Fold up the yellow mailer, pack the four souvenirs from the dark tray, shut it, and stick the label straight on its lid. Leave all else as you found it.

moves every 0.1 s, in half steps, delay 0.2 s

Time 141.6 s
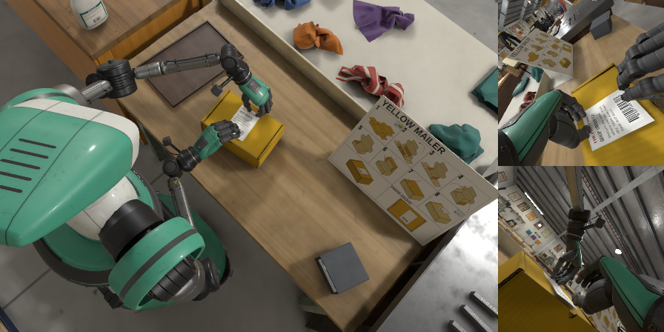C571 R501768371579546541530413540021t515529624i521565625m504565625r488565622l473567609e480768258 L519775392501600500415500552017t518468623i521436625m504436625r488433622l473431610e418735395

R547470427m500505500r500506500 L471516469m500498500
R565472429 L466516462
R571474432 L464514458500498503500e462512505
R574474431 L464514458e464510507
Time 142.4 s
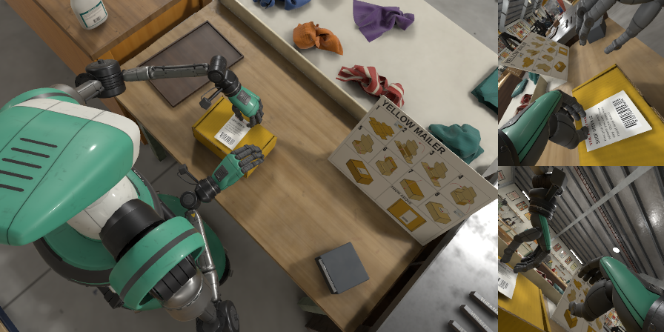C571 R519757343579546541530413540050t515514624i521579625m504579625r488580622l473581609e495757229 L511775381501600501414500551018t513468623i521436625m504434625r488433622l473431610e408738397

L468500466497498503500t502503501m500500501r500499500l499499500
L477472484t502509501i500493501m500495500r500494500l499495500
L477448509499500502500t502515501i500488501m500489500r500489500l500490500
R500498500 L465438531t501514501i500487501m500489500r500489500l500489500
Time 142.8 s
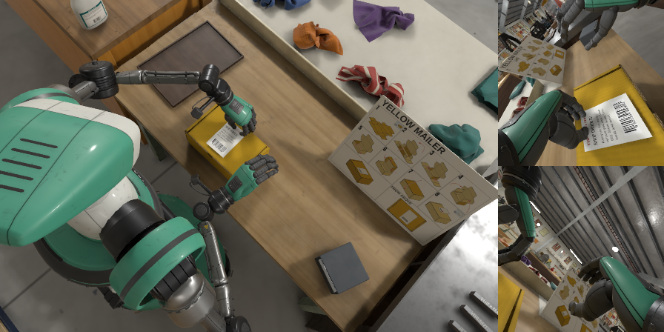C571 R526754335579546541530413540050t515514624i521579625m504579625r488580622l473581609e501750222 L505775373501600501414500550019t513469623i521435625m504433625r488433622l473430610e403739397

L445452548i500492500
L433464557
L430472561500500500500
L428474563
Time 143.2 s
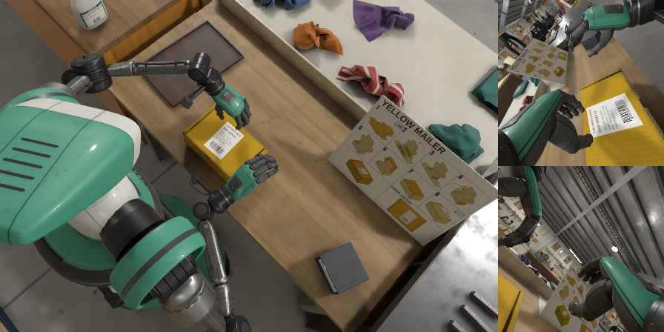C571 R526754336579546541530413540050t515514624i521579625m504579625r488580622l473581609e501750222 L498764378500600500413500550047t515484625i521422626m504422625r488421622l472419610e397735400

L430474564
L431474563
L445480548
L471490523
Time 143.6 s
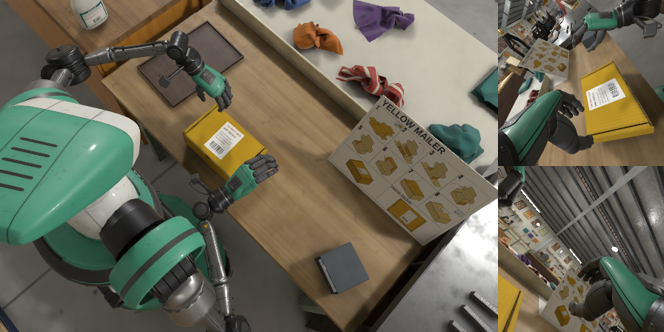C571 R526754336579546541530413540050t515514624i521579625m504579625r488580622l473581609e501750222 L483759391501600500413501550049t515485625i521421626m504421625r488420622l472418610e382730403

L493498505
hold
hold
hold
